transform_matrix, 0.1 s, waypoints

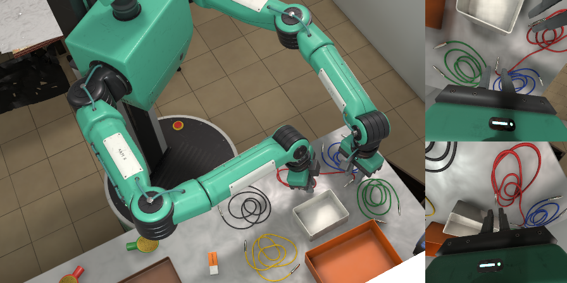R 662 -144 39, 26 6 -97, -22 98 0, 13. L 755 -64 33, -6 -14 -99, -92 40 0, 24. Camera 915 -834 1443, -34 42 -84, 88 47 -12
right matrix: -0.942 -0.217 0.256 0.662 -0.209 0.976 0.057 -0.144 -0.262 0.000 -0.965 0.039; gripper: 0.013
left matrix: -0.396 -0.916 -0.064 0.755 -0.906 0.401 -0.137 -0.064 0.151 0.003 -0.989 0.033; gripper: 0.024

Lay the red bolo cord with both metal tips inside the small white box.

right matrix: -0.942 -0.217 0.255 0.661 -0.209 0.976 0.057 -0.142 -0.262 0.000 -0.965 0.040
left matrix: -0.396 -0.916 -0.064 0.754 -0.906 0.401 -0.136 -0.062 0.151 0.004 -0.989 0.033
